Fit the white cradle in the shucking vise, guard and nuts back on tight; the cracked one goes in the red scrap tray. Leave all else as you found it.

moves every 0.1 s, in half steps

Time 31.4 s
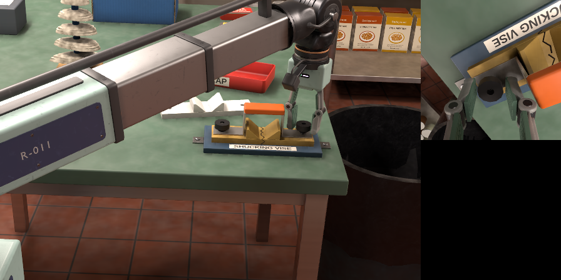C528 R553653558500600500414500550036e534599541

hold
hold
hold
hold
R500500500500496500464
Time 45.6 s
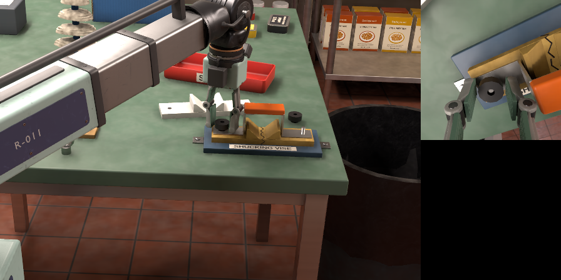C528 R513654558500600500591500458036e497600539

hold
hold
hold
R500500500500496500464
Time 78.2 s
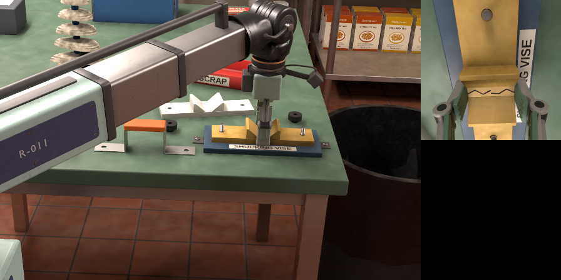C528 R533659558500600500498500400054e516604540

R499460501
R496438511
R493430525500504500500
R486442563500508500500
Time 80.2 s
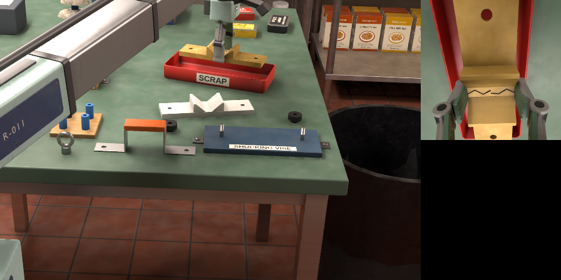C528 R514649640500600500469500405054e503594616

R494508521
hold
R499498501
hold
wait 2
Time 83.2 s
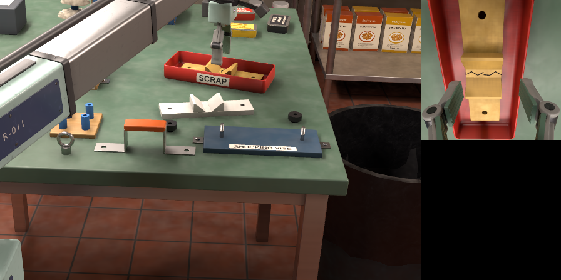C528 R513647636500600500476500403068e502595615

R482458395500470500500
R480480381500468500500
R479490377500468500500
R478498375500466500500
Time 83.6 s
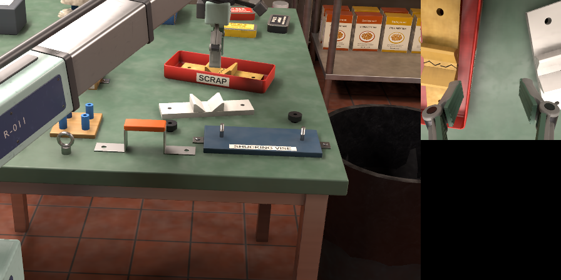C528 R509643617500600501494501400068e498590597

R478506375500466500500
R479514380500468500500
R484524394497472500500
R486532421497476500500
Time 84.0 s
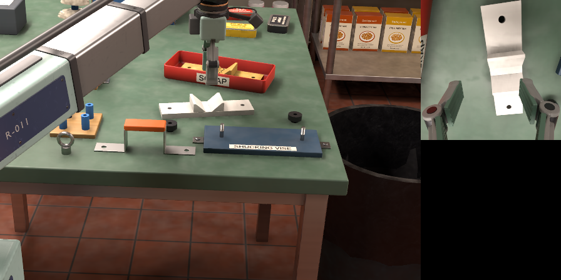C528 R506646597500600500512500401068e494592577

R492532451497482500500
R496522477500490500500
hold
hold
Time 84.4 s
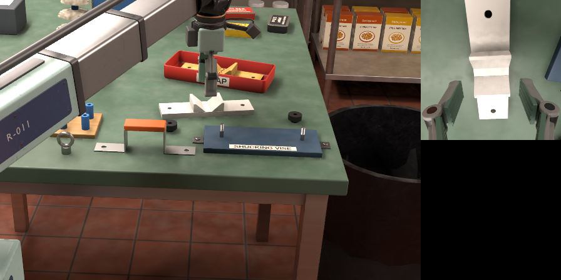C528 R505649593500600500518500402068e492596572

hold
R500516500500500500512
R501534499
R501552499
R501558499
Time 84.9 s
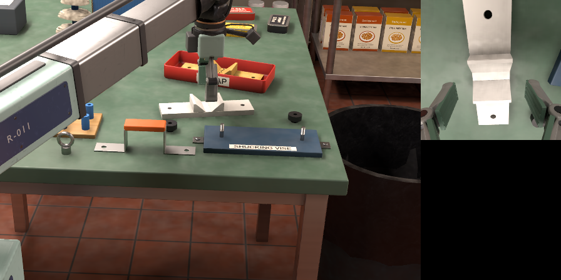C528 R505654593500600500518500402080e493599571

R500554500
R500542500
R500526500
hold
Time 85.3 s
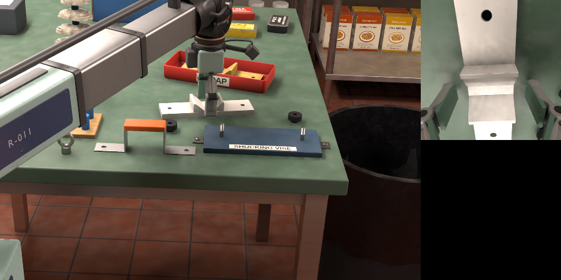C528 R505661593500600500518500402080e493606571

R500504500
hold
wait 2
R500500500500500500460
R500500500500500500460
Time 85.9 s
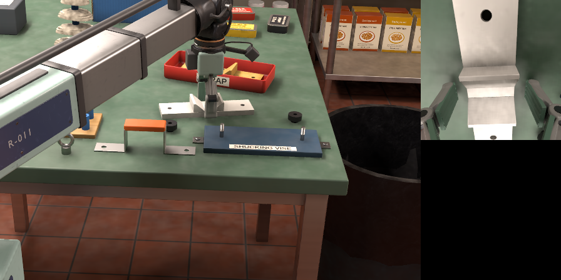C528 R505662593500600500518500402080e492607571

R500500500500500500460
hold
R500500500500500500460
R500500500500500500490
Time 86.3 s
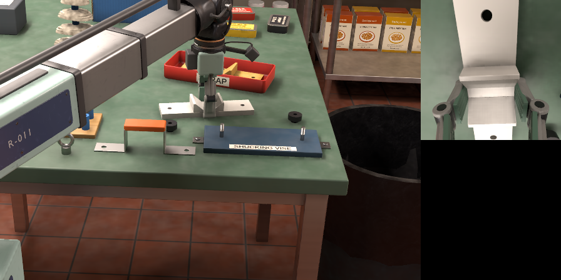C528 R505662593500600500518500402054e492607571

R500500500500500500490
R500500500500500500490
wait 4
R503476497500502500500
R509452489500504500500
R529434464500508500500
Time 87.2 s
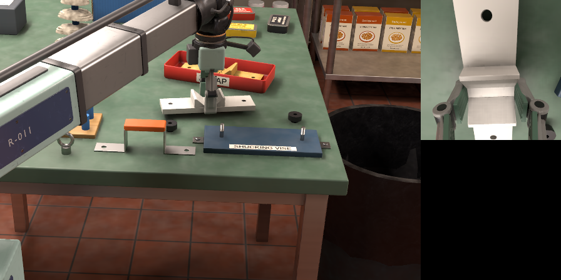C528 R506657592500600500517500401054e493604571

R551434437500512500500
R569450412500514500500
R578468401500516500500
R581486396500516500500
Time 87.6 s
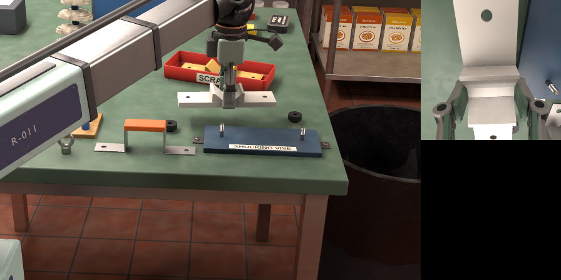C528 R517650578500600501509501400054e501596560

R584494396500516500500
R578498401499514499500
R569498412499512499500
R552500432497510500500
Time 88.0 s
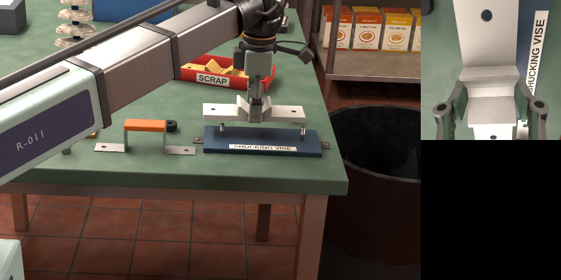C528 R530649562500600501501501400054e512596545

R535500455
R518500476500504500500
hold
hold
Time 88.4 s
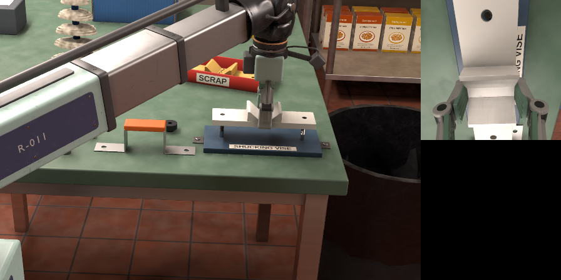C528 R533649558500600500499500400054e516596540

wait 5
R499498501
hold
hold
R500508500
R500516500
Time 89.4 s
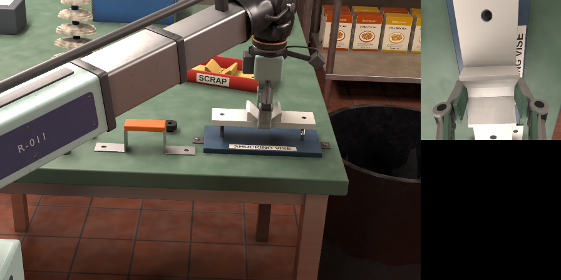C528 R533650558500600500499500400054e516596540

R500524500
R500528500
R500528500
R500526500
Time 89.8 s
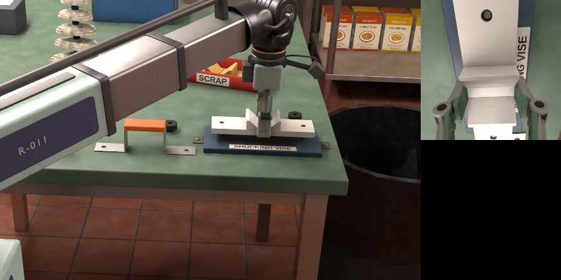C528 R533655558500600500499500400054e516600540

hold
R500508500
hold
hold
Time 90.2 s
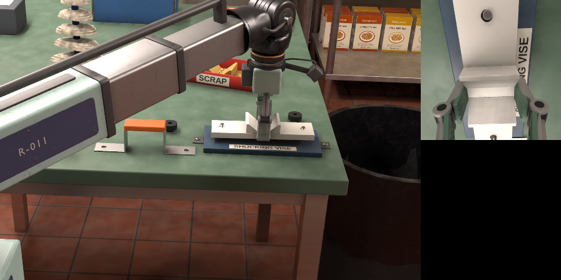C528 R533656558501600500499500400054e515602540

R500498500
R500492500
hold
R501494499
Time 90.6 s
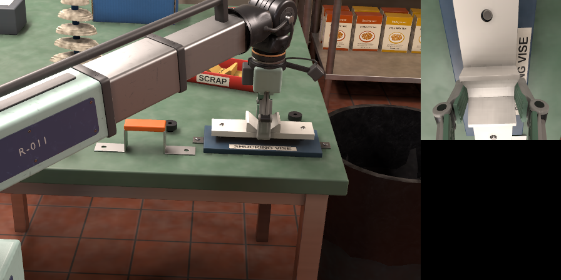C528 R533655558500600500499500400054e516601540

R500502497
R499508499
hold
hold
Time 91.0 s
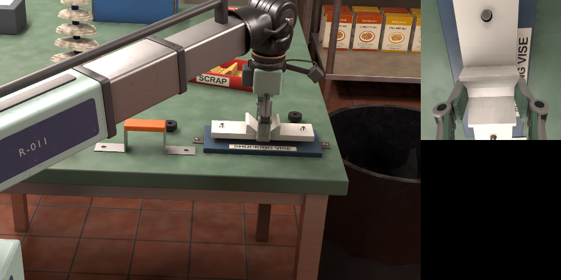C528 R533656558500600500499500400054e516602540

R500500500
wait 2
R500510500
R500518500
R500518500
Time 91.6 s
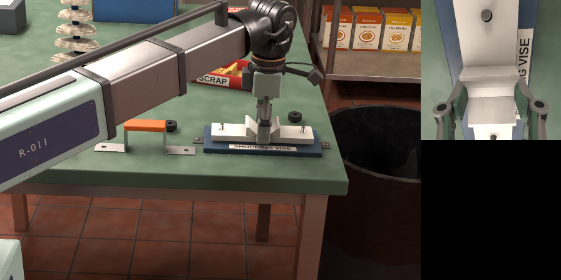C528 R533658558500600500499500400054e516603540

hold
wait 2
R500500500500500500511
hold
hold
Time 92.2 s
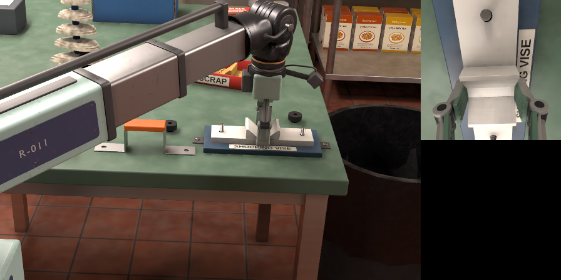C528 R533659558500600500499500400056e516604540

hold
R500496500
R500474500
R496448498
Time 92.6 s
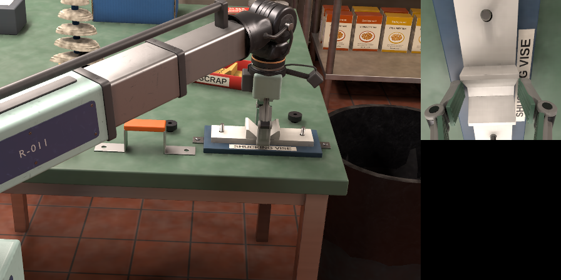C528 R533658558500600500499500400065e516603540

R475426496
R447420491
R412438485
R387460478
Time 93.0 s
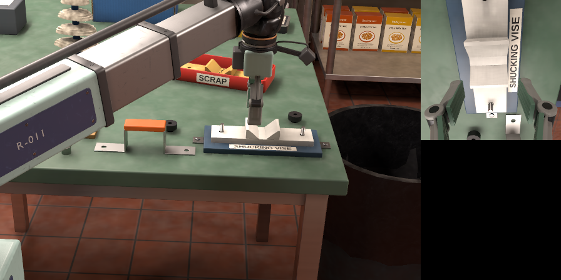C528 R526646557500600500499500400065e509593538

R371482475
R366494475
R366498475
R366500475
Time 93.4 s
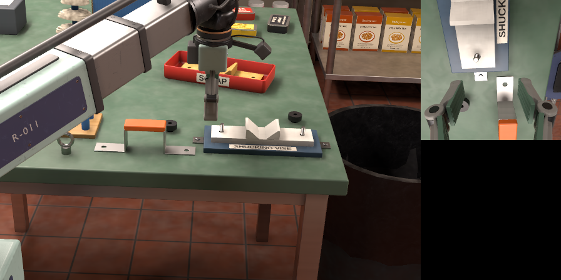C528 R505644553500600500499500400065e489592533

R366500475
R370500476
R388500479
R413500483
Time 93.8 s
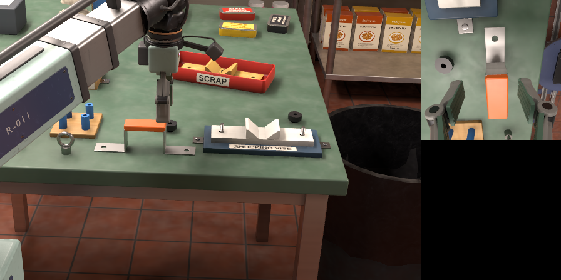C528 R483643549501600500499500400065e470592528

R447500488
hold
hold
R499500501
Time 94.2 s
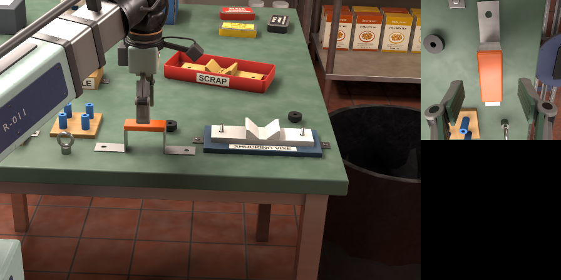C528 R476643547500600500499500400065e464592526

hold
hold
R500522500500500500496
R500542500
R500552500
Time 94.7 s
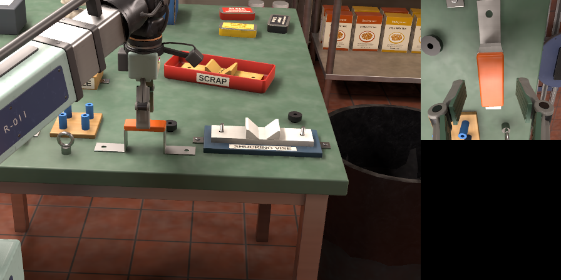C528 R476647547500600500499500400061e464594526

R500548500
R500530500
R500516500
hold
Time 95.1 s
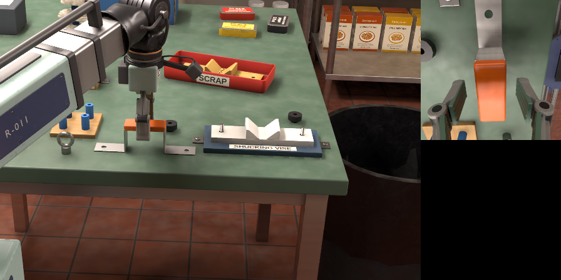C528 R476652547500600500499500400061e464600526

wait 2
R500500500500500500460
R500500500500500500460
R500500500500500500460
R500500500500500500460
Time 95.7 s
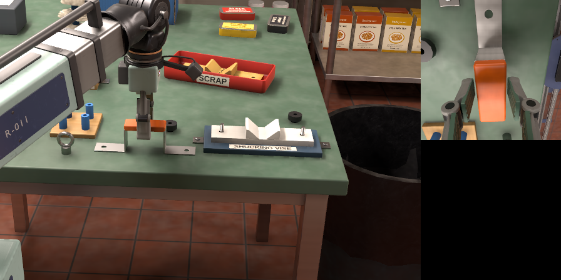C528 R476652547500600500499500400031e464600526

R500500500500500500460
hold
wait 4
R504474502
R513448502
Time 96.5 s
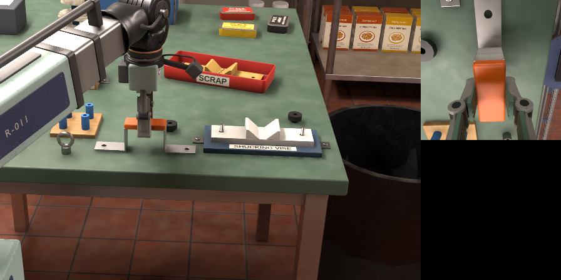C528 R477651547500600500499500400031e464599526

R545426508
R577426515
R609442521
R628464523
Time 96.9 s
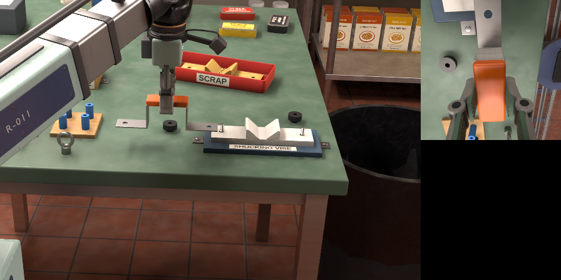C528 R489639550500600501499501400031e473589529

R636482524
R640494526
R640498526
R639500527
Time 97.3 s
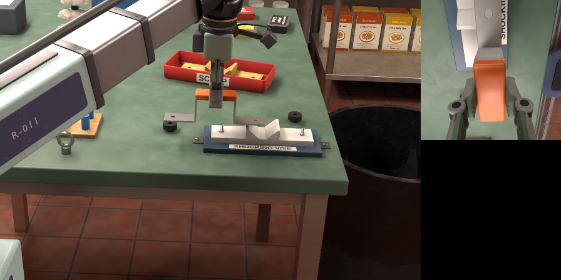C528 R512638554500600500499500400031e494587535

R630504524
R618506521
R588510515
R557510511
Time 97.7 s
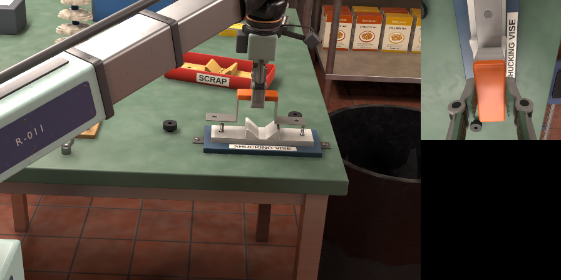C528 R531639557500600500499500400031e513587539

R528508505
R513504502
hold
hold
hold
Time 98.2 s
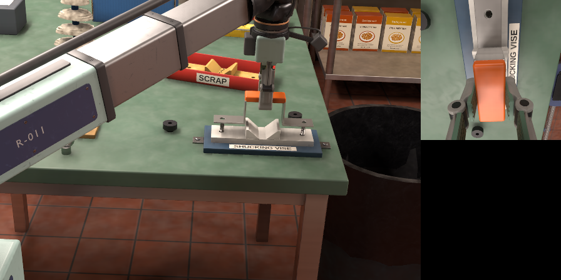C528 R533640558500600500499500400031e516588540

R499506501
R499514501
R499524499
R499528499
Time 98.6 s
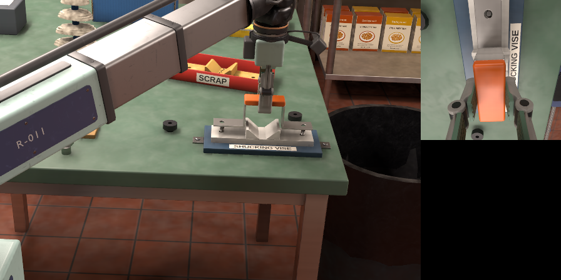C528 R533643558500600500499500400031e516590540

R499528499
R500524500
R500516500
hold
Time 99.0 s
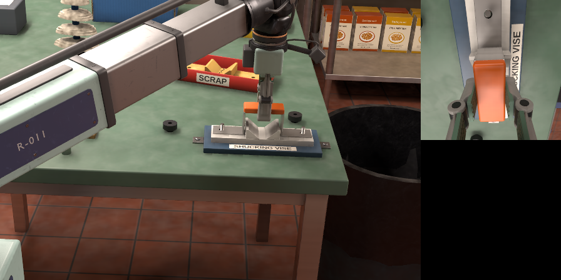C528 R533646558500600500499500400031e516593540

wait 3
R500500500
R500496500
hold
hold
R501502501
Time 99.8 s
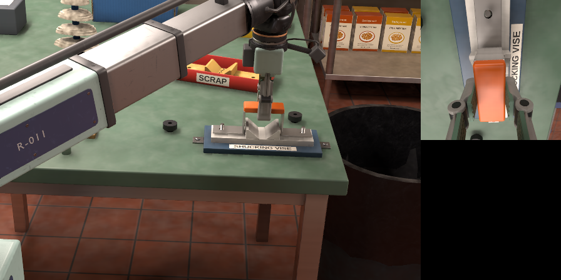C528 R533646558500600500499500400031e516593540

R501506501
hold
R500504500
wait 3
R500504500500500500514
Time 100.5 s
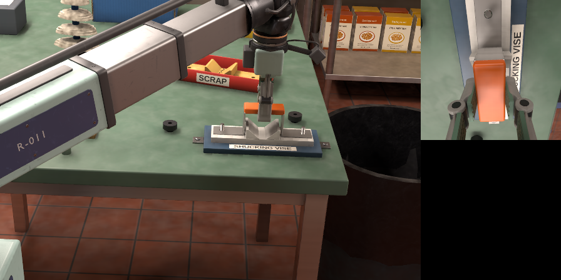C528 R533647558500600500499500400031e516594540

hold
hold
hold
hold
hold
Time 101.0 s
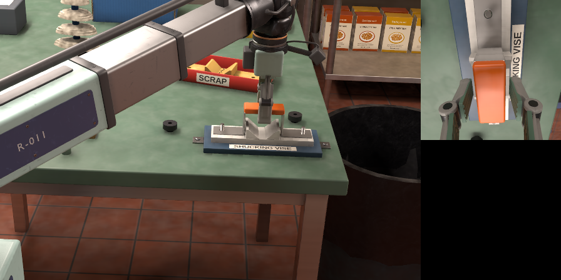C528 R533647558500600500499500400045e516594540

R500486500
R500464500
R509444510500496500500
R525432534500492500500
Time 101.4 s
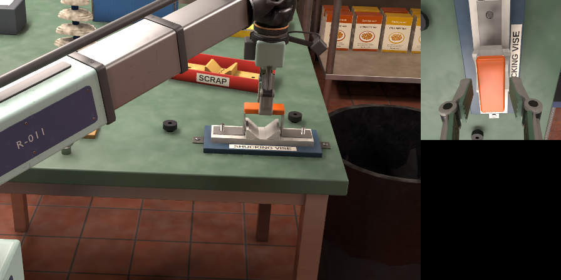C528 R534641559500600500500500400045e516590540

R543442561500486500500
R559460584500482500500
R568486595499480501500
R572512599499480501500
